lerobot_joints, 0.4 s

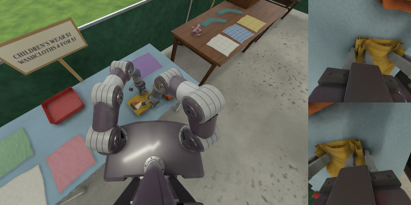R joints -30 30 72 65 55 2 27, 382 4 19, 17 14 -98, -76 -61 -22, 32. L joints -9 63 29 57 14 40 -54, 487 88 18, -16 -13 -98, -77 -60 21, 29. Torso joints 754. Base. Camera 2 -2 849, 42 -1 -91, -3 -100 0
{"right_j1.pos": -29.9, "right_j2.pos": 29.6, "right_j3.pos": 71.7, "right_j4.pos": 64.8, "right_j5.pos": 54.8, "right_j6.pos": 2.4, "right_j7.pos": 26.5, "right_grip.pos": 34, "left_j1.pos": -8.9, "left_j2.pos": 62.9, "left_j3.pos": 29.1, "left_j4.pos": 57.0, "left_j5.pos": 13.8, "left_j6.pos": 40.0, "left_j7.pos": -54.2, "left_grip.pos": 31, "t1.pos": 754.4, "forward.pos": 0.0, "left.pos": 0.0, "turn_left.pos": 0.0}

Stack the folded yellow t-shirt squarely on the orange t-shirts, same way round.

{"right_j1.pos": -30.1, "right_j2.pos": 31.5, "right_j3.pos": 68.7, "right_j4.pos": 66.2, "right_j5.pos": 54.5, "right_j6.pos": 2.2, "right_j7.pos": 27.0, "right_grip.pos": 23, "left_j1.pos": -9.3, "left_j2.pos": 62.5, "left_j3.pos": 29.5, "left_j4.pos": 57.4, "left_j5.pos": 14.0, "left_j6.pos": 39.5, "left_j7.pos": -54.1, "left_grip.pos": 26, "t1.pos": 754.4, "forward.pos": 0.0, "left.pos": 0.0, "turn_left.pos": 0.0}
